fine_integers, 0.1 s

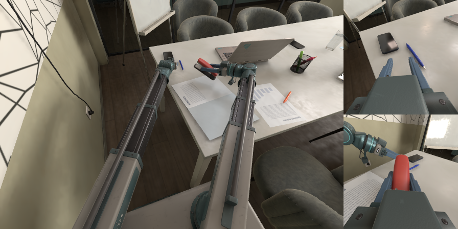R 713 -463 855, 78 57 -25, 59 -80 0, 35. L 884 -327 805, 77 -43 -46, -49 -87 1, 40. Camera 35 -27 1373, 60 -21 -77, -33 -95 0
71332,-46261,85511,-21079,-6976,-16374,3527,88350,-32666,80506,23992,-6198,14575,4000

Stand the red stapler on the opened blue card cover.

65100,-45205,85158,-20746,-7666,-15849,0,88215,-34672,79593,24789,-5557,14399,4000
